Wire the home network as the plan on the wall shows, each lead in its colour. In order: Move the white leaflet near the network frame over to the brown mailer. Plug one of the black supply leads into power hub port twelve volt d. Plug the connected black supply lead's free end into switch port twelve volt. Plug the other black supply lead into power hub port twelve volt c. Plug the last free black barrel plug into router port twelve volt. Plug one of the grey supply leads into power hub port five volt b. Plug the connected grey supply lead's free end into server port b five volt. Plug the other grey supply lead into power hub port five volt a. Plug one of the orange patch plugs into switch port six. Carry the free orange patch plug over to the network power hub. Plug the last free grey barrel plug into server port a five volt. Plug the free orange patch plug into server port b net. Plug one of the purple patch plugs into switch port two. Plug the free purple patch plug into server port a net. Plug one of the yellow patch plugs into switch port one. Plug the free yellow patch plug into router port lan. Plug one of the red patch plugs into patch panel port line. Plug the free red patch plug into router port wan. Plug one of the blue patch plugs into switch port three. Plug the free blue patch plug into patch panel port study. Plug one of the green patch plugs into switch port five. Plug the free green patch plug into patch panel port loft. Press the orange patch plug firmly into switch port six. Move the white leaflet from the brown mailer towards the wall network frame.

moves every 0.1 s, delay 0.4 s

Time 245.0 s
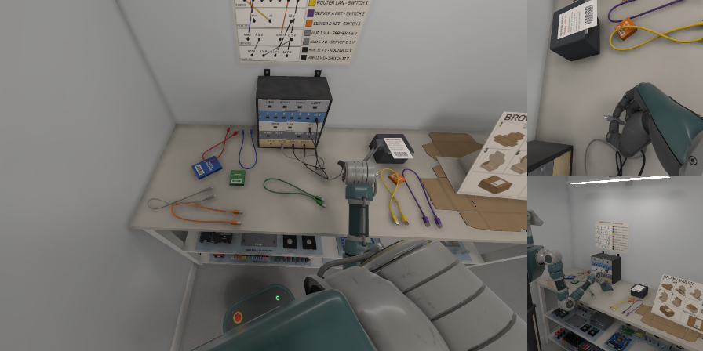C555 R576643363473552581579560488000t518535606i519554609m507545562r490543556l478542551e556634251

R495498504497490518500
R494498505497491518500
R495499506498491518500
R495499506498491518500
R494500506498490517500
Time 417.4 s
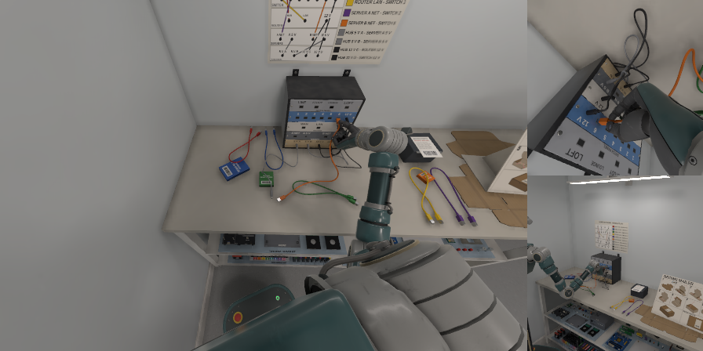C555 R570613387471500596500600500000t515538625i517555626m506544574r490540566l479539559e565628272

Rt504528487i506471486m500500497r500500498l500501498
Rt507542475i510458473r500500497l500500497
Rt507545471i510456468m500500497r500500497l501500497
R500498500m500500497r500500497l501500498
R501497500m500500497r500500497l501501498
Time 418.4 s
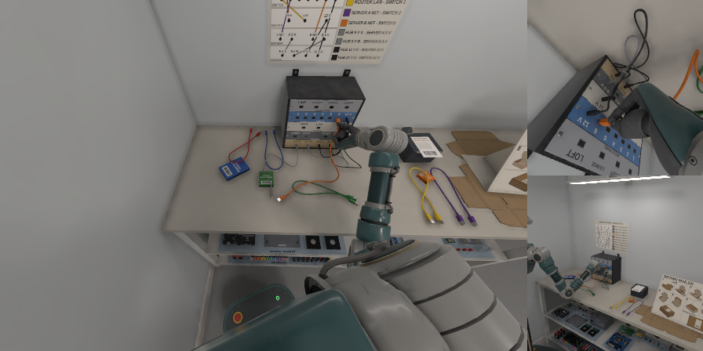C555 R570613387471501596500600499000t510545623i517549625m506544568r490540561l479540555e565627272

R500496507m500501498l500501499
R498496508t512539474r499501498l500501499
R497496509500500500500
R497497510r499501499
R498498511r500501499
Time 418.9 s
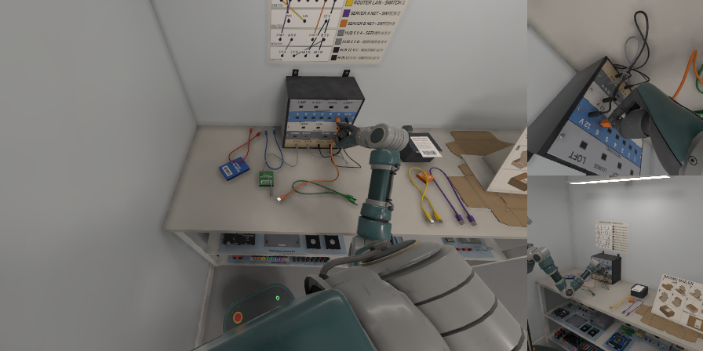C555 R571614389471503596500600497000t509547622i517550625m506544564r491541558l479541552e566627275

R499498511500501499500
R500498510
R500498511500500500500
R499497511
R498498511
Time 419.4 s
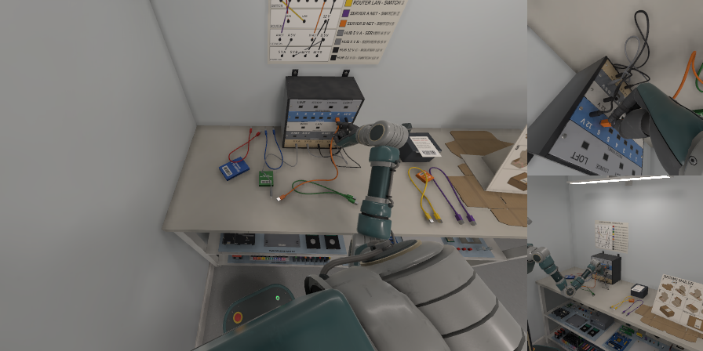C555 R571614390471504596500600495000t509547622i517549625m506545563r490543556l478541551e566626277

R496498511501501500500
hold
hold
R496499509503501500500
R496499506505501499500
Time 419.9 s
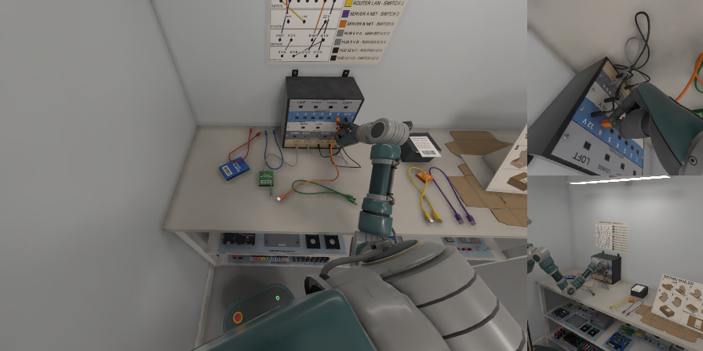C555 R571613391470506595500600493000t509547622i517550625m506545563r490543556l478541551e567625279

R497499504506501499500
R497499502t512539475i510458469
R496498502503500500500t510528484i507469480m500499502r500499502l500499501
R496498502t507504497i501493495m500500506r500499504l501499503
Rt505487502i498511500m500499510r500498508l501498507
Rt505486501i498514500m500499508r500499507l500499504
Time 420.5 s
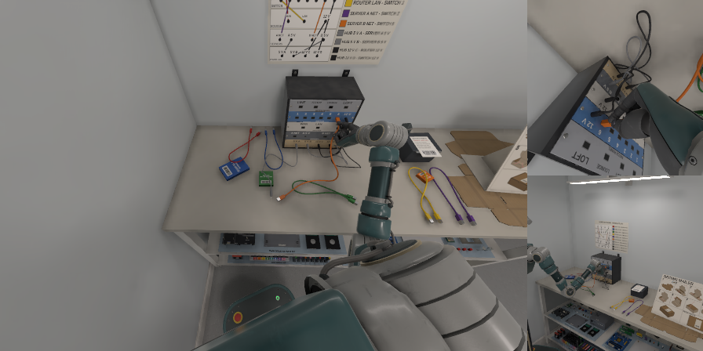C555 R571613390471503596500600497000t509546622i517549625m506545563r490543556l478541551e566626276

Rt504486501i498515501m500499504r500499506
Rt501493501i498514502m500500502r500500504l500500502
Rt499499501i499505501m500500501r500500504
R500500497t499502500i500498500
R501500490l501500501
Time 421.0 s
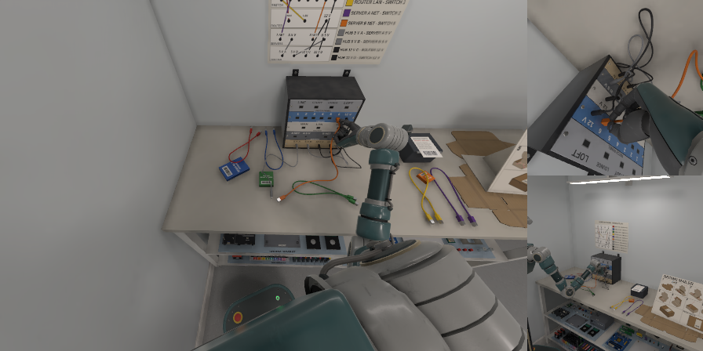C555 R571613390471501596500600500000t514535624i516555624m506544573r490541563l479539557e565627274

R503499482i500497500
R503499477r500500499
R504499476e504503481
R502500484
Rr500500499
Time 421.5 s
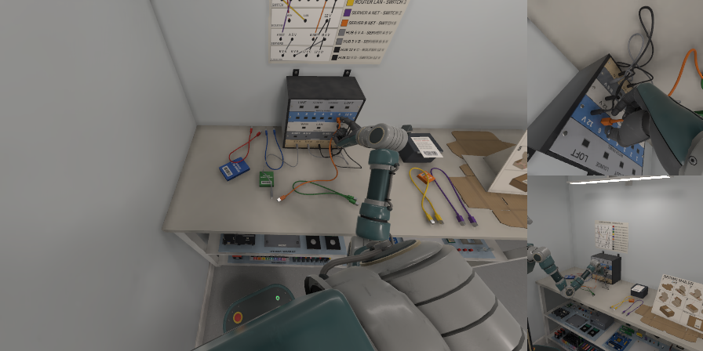C555 R571613389471500596500600500009t515530624i515565625m506543574r490540568l479539559e565627273

Rr500500499
Rr500500499
Rr500500499
Rt500499500i500501500
R499497496502497499500t500496500i500503500
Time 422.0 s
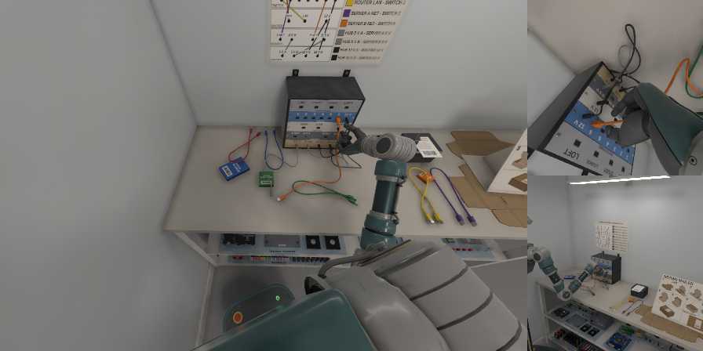C555 R573613381471500596500600500008t515531624i515564626m506543574r490540567l479539559e566629267

R497494492503493496500
R496492488505488494500
R496490485506485493500
R495489483507483492500
R494488482508482491500
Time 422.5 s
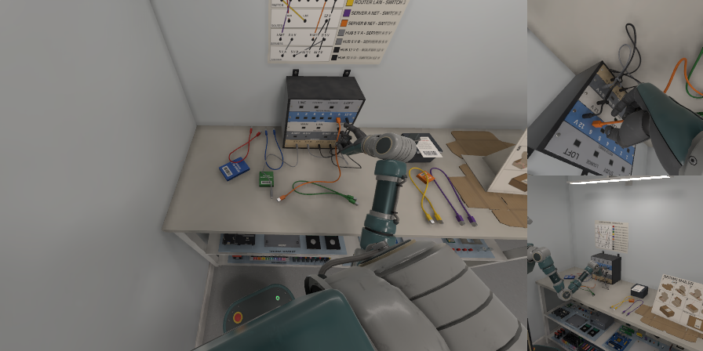C555 R572613380470500595501600501010t515529624i515565626m506543574r490540566l479539559e566629266

R492489481508482491500
R491491479508483492500
R490494479508484492500
R491497481509484492500
R492500485510485491500
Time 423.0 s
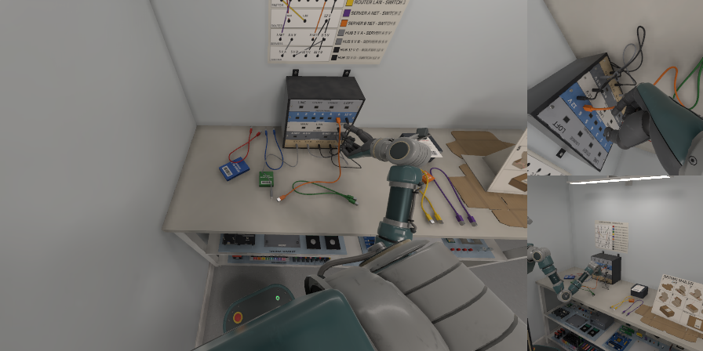C555 R569608373446496584512598513013t515527624i515566626m506543575r490540566l479539559e573627260

R493501488512486492500
R494502490513487492500
R494503490514487492500
R493504488514487491500
R491505486514487491500
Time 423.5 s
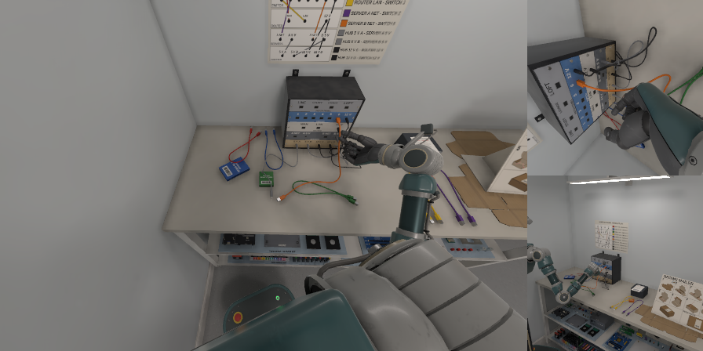C555 R564606363424494565520593532013t515527624i515566626m506543575r490540566l479539559e577625253

R490505484513487491500
R489506484513487491500
R489505484514487491500
R489505485514487492500
R489505484513488492500
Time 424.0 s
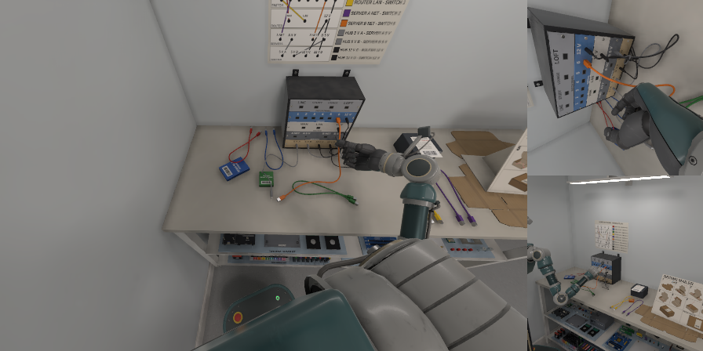C555 R560608357410493544522579558013t515527624i515566626m506543575r490540566l479539559e576626248

R489506484513488492500
R490505485514487491500
R490504487514487491500
R490504489514487491500
R490504490513487492500
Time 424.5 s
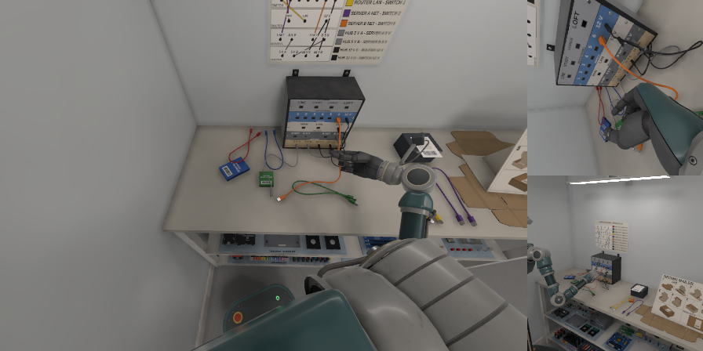C555 R555611348402500522517559579013t515527624i515566626m506543575r490540566l479539559e574627244

R490504491513487492500
R489504491513487492500
R488505492513487491500
R487507492513487490500
R484508493511486490500
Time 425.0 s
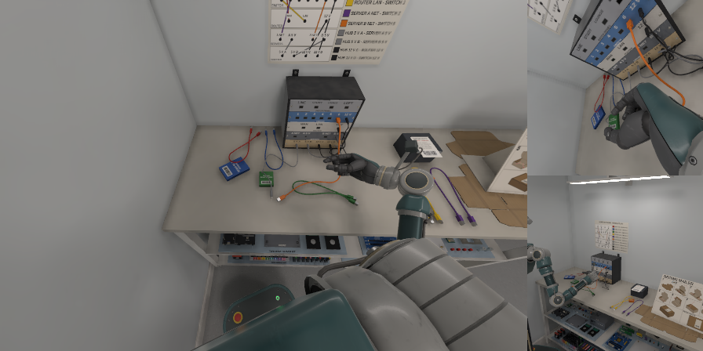C555 R550614341401512501505537593013t515527624i515566626m506543575r490540566l479539559e573627243

R482510495510486489500
R481511497509486488500
R480512498509486488500
R479512501509486489500
R479513503509486489500
